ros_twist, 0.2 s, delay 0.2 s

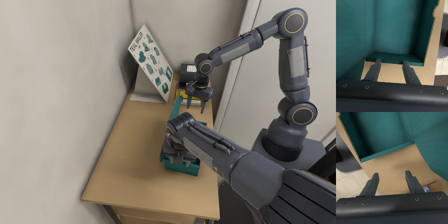R 464 -154 101, 1 10 -100, 98 -19 0, 59. L 458 130 84, 1 -11 -99, -100 -7 0, 48. Base. Camera 387 474 680, 23 -68 -70, -95 -33 0

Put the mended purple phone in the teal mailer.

right_twist: {linear: {x: 0.018, y: -0.260, z: -0.023}, angular: {x: -0.06, y: -0.01, z: -1.00}}
right_gripper: {position: 0.068}
left_twist: {linear: {x: 0.000, y: 0.000, z: 0.000}, angular: {x: 0.00, y: 0.00, z: 0.00}}
left_gripper: {position: 0.049}
cmd_vel: {linear: {x: 0.000, y: 0.000}, angular: {z: 0.00}}
